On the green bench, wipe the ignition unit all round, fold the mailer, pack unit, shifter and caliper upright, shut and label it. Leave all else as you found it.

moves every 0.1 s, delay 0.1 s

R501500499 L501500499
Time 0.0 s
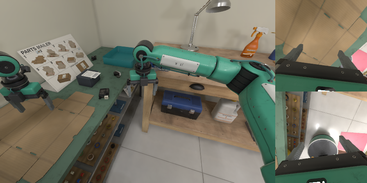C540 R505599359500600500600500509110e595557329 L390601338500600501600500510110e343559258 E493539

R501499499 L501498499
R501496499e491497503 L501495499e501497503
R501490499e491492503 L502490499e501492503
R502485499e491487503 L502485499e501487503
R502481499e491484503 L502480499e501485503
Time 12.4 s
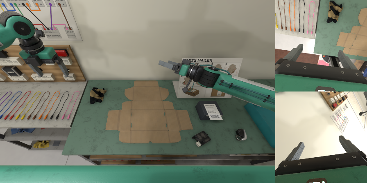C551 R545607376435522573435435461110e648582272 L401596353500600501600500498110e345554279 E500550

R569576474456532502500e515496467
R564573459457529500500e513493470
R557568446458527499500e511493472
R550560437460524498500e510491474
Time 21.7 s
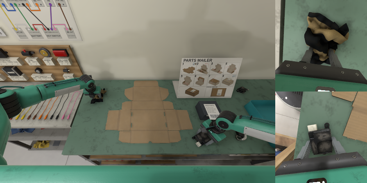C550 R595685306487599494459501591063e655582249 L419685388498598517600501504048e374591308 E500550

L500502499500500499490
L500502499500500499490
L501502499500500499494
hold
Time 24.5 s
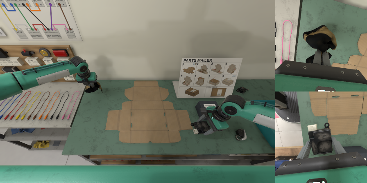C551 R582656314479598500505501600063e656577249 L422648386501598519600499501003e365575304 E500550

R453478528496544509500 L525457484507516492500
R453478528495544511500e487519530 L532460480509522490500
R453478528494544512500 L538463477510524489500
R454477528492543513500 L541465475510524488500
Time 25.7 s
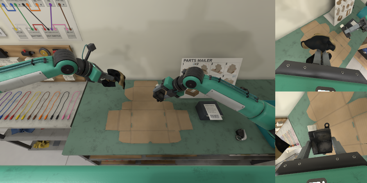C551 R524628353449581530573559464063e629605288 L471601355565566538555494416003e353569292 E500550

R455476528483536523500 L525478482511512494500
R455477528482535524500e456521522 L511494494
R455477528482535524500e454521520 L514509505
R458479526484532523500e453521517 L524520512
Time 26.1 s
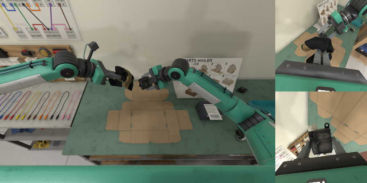C551 R502618367441570540513558420063e610615298 L481599352572559536545500411003e356570295 E500550

R475487516490521514500 L529524515
R492494506 L529522514
R501497499500501501500 L525518510
L519514507
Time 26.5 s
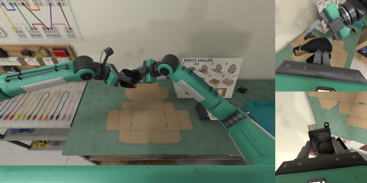C551 R498615370440567544498554416063e602618300 L491607357572559536545499411003e365577304 E500550

L510507503501500500500
L503502500
hold
hold
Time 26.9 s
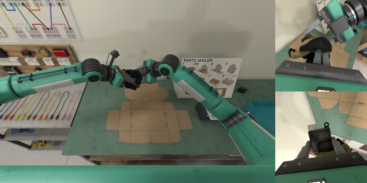C551 R498615370440567544498554416063e602618300 L494609359572559537545500411003e368579306 E500550

hold
hold
hold
R501499498 L501499498
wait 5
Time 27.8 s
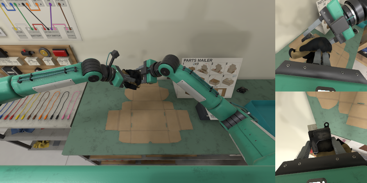C551 R498615370440567544499554416063e602618300 L494609358572559537545500411003e368579306 E500550

L501500499
L501501500
L502500504
L503495513
L503489521
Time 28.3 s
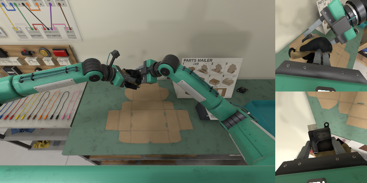C551 R498615370440567544499554416063e603618300 L495609361572559537545500411003e369579307 E500550

L504487523
L504491516
L503502498
L502512484
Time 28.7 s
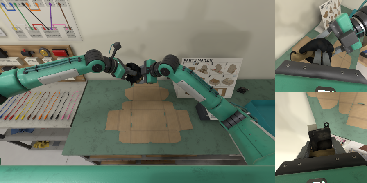C551 R498616370440567544498553415063e602618300 L496606367572559536545500411003e371577309 E500550

L502516477
R499496498501500501500 L502512482
L502502500
L502493515
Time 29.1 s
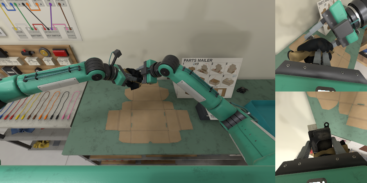C551 R498616370441567545498554416063e603618300 L496609363572559537545500411003e370580308 E500550

L503488523
R499497497 L503491516
L504500498
L504509482
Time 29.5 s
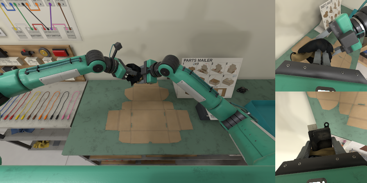C551 R498616370441567544498554416063e602618299 L497606367572559537545500411003e372578310 E500550

L504515475
L503512482
L503502500
L503493515
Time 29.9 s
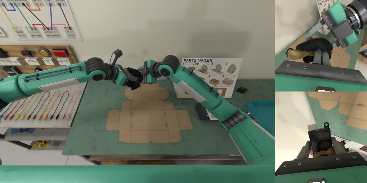C551 R499616370441567545498554416063e603618300 L497609362572559537545500411003e371580309 E500550

L504488522
L503489518
L502498501
L502509486
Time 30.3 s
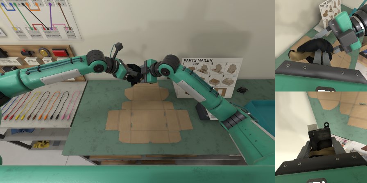C551 R499616370441567544498554416063e602618299 L497607366572559537546500411003e372578310 E500550

L503515477
L501513475
L494503480
L485490484
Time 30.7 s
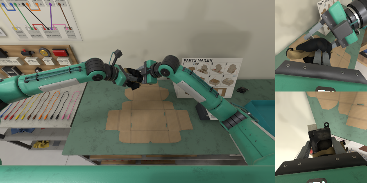C551 R498615370440567544498554416063e602618300 L496610359572559537545500411003e369581307 E500550

L474478484
L467472481
L464468479
L470473482
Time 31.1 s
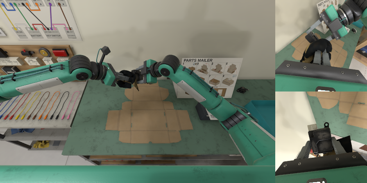C551 R498615370440567544498554416063e603618300 L483599352572559537545500411003e358574297 E500550

L484484490
hold
hold
hold
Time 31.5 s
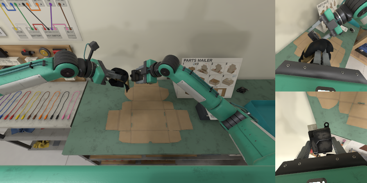C551 R498616370440567544498554416063e603618300 L478596350572559537545500411003e355572293 E500550

hold
L500499497
hold
hold
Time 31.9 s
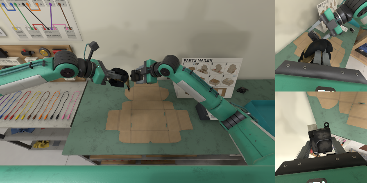C551 R498615370440567544498554416063e603618300 L478596350572559537545500411003e355572293 E500550

hold
hold
hold
hold
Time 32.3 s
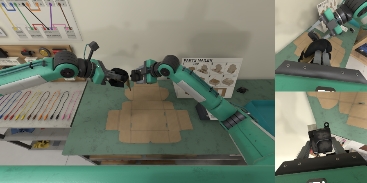C551 R498615370440567544498554416063e603618300 L478596350572559537545500411003e354572293 E500550

hold
hold
hold
hold
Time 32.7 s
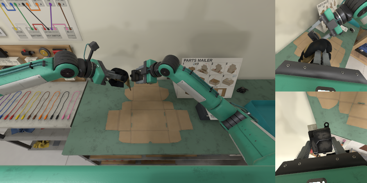C551 R498615370440567544498554416063e603618300 L478596350572559537545500411003e354572293 E500550

hold
hold
hold
R501498499512487493500 L501492510
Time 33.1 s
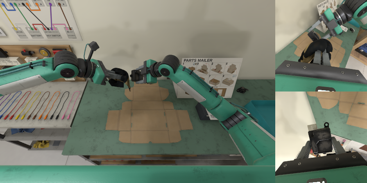C551 R498615370440567544498554416063e603618300 L478596350572559537545500411003e354572293 E500550

R501498499525473487500 L500484522
R501498499530467484500 L500480528
R501500499530467484500 L501482526
R501498499530468484500 L501488515
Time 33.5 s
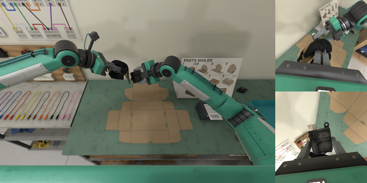C551 R498615370435563543543576452063e609612301 L478589361572559536545500411003e358570297 E500550

R500498498531469484500e514480504 L500495504
R500498498532469484500
R501498498533469484500
R501499499533469485500
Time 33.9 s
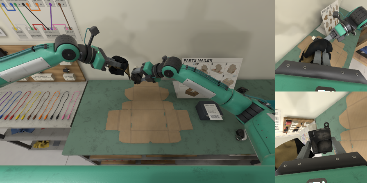C551 R498615370431560541570570514063e615604302 L478588362572559537545500411003e358569298 E500550

R501499499533470485500
R501498499534471485500
R500498498535471486500
R500499498535471486500
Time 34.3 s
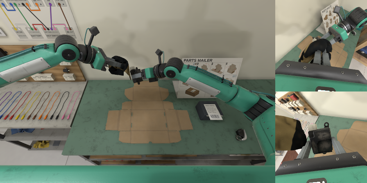C551 R498615370427556538562533571063e619598302 L478588362572559537545500411003e358569298 E500550

R500498498535472486500
R501498498536472487500
R501498499537473487500e505486502 L503501500
R501499499537473487500 L513510505
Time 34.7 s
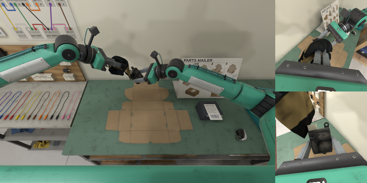C551 R498615370422552536528478593063e621592303 L479588362572559537545500411003e359570298 E500550

R500498499534475488500 L525519511e519506521
R501499499522485493500 L530524514e525509525
L528522514
L523518510
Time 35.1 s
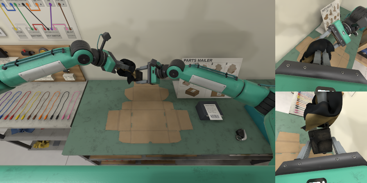C551 R498615369420550534503446584063e622590303 L489598368572559536545500411003e367573306 E500550

R500499498500499500500 L518513507
L510507503
hold
R499498498
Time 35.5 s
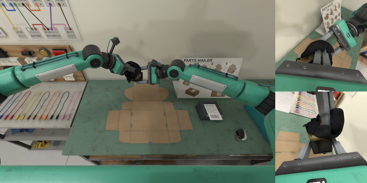C551 R498615370420550533502446584063e622590303 L494601370572559537545500411003e371576310 E500550

hold
L500499499
hold
hold
R499498498
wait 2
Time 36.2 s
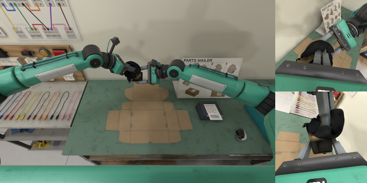C551 R498615369420550533502447584063e622590303 L494601370572559537545500411003e371576310 E500550

R499498498501500500500
hold
L501500499
L501502500
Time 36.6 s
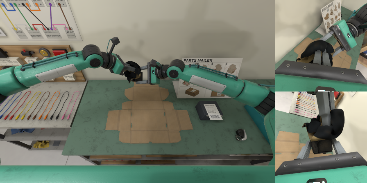C551 R498615369420550534502446584063e622590303 L494601370572559537545500411003e371576310 E500550

L502505495
L503510486
L503514478
R499497498 L504515474
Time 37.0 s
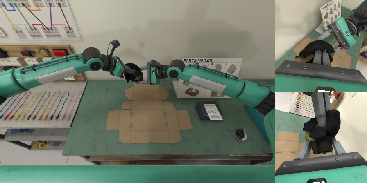C551 R498616369421551534502446584063e622590303 L495605364572559537545501411003e370578308 E500550

L503510485
L502500504
L500493519
L500490524
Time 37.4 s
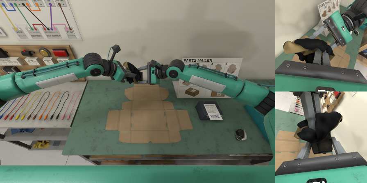C551 R498615370421551534502446584063e622590303 L495605366572559536545500411003e371578309 E500550

hold
L501504496
L502512481
L503516475
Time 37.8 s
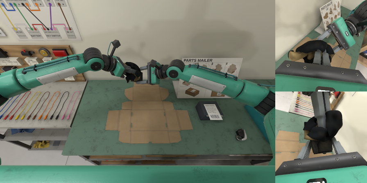C551 R498616370421551534502446584063e622590303 L495605366572559537545500411003e371578308 E500550

L504510485
L504500503
L503492517
L502489523
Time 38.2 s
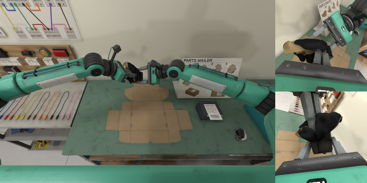C551 R498616370421551534502446584063e622590303 L496605366572559536545500411003e371579309 E500550

hold
L502504496
L503512481
L504515475
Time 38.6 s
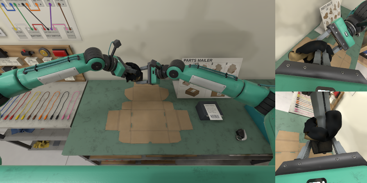C551 R498616370421551534502446584063e622590303 L496604366572559537545501411003e371579309 E500550

hold
L503501504
L500493519
L499489525
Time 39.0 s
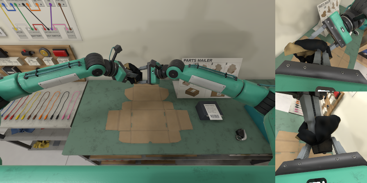C551 R497615370421550534502446584063e622590303 L497604367573559536545500410003e372579309 E500550

L494488518
L487487505
L478483493
L468476486
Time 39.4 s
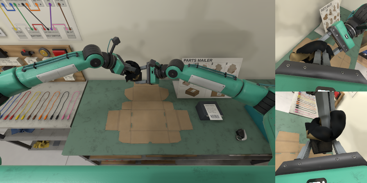C551 R497615369420550534502446584063e622589303 L492599369572559537545500411003e369576308 E500550

L465470480
L464468479
L473475483
L487488491
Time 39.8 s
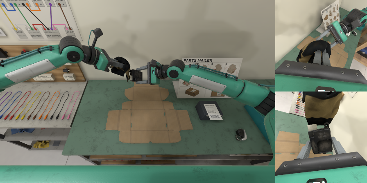C551 R498615369420550534502446584063e622590303 L478587362572559537545500411003e358570298 E500550

hold
hold
hold
hold
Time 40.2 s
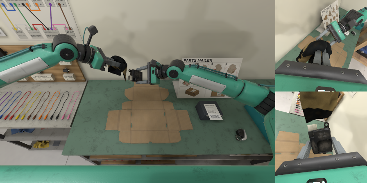C551 R497615369420550534502446584063e622590303 L477587361572559537545500411003e358570297 E500550

hold
hold
hold
hold
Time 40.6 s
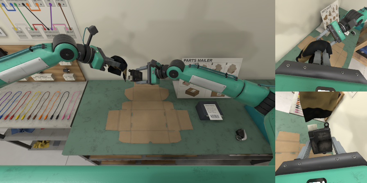C551 R498615369420550534502446584063e622590303 L477587361572559537545500411003e358570297 E500550

hold
hold
hold
R497489497503496512500 L499487507499507506500
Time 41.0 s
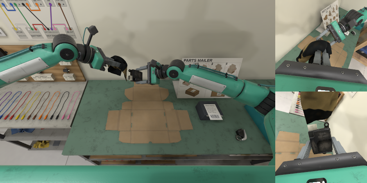C551 R498615369420550534502446584063e622590303 L477587361572559537545500411003e358570297 E500550

R493479496506492524500 L497474516497515511500
R495475498508492529500 L497468519496519513500
R495475498509492531500 L497468519496520513500
R495473496509491532500 L495467519496520513500
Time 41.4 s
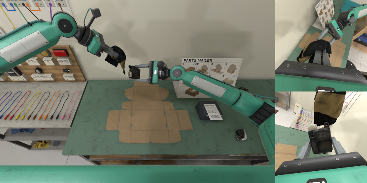C551 R494606368404513526513440579063e619609294 L476575369567572516522501402003e367562308 E500550

R495471495510490534500 L495471515497516511500
R496467494511489539500 L497484507499508506500
R497465493511488543500e411556482 L504502501500502502500e508496506
R498464493512487544500e410535494 L515519499
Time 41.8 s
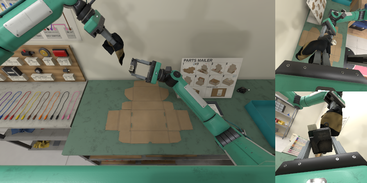C551 R493593367410458508534441573063e589639284 L475569373561579504507500400003e375557314 E500550

R500470494510490536500e426517502 L525527499
R501485496505495520500 L529530500
L528525499
L525519497
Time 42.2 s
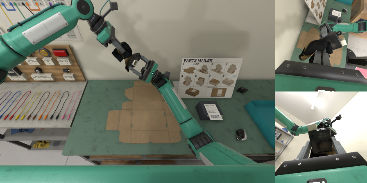C551 R494586365428431496546447571063e571644284 L487581373561579504507500400003e381561318 E500550

L517511497
L507505498
R499498499
hold
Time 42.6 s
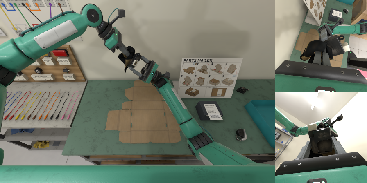C551 R494586366428431496547447571063e571644284 L490584373561579505507500400003e383563319 E500550

R499497499501499500500 L502500498
R499497498
hold
hold
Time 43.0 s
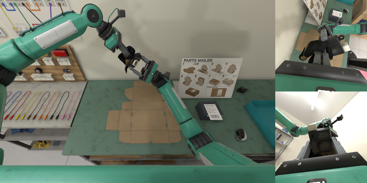C551 R494586366428431495546447571063e570644284 L490584373561579505507500400003e383563319 E500550

hold
hold
L503501498
L504500497
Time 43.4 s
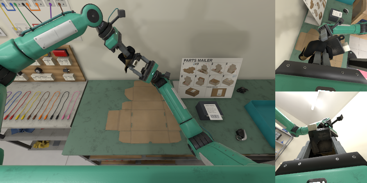C551 R494586366428431495547447571063e571644284 L490584373561579505507500400003e383563319 E500550

L508494490
L513487481
L516484477
L515486479
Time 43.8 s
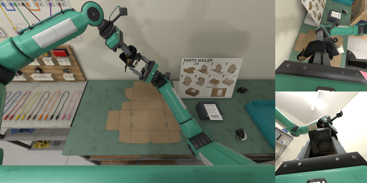C551 R495586365428430495547447571063e570644284 L494579368561579505508501400003e383560320 E500550

L506498493
L496511509
L490518518
L491517517
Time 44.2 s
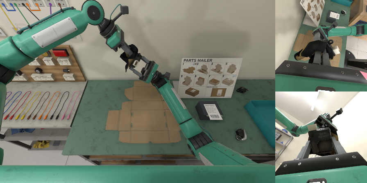C551 R495586366428431496547447571063e570644284 L492582371561579504507500400003e383562320 E500550

L500505502
L510492486
L516484477
L515487478
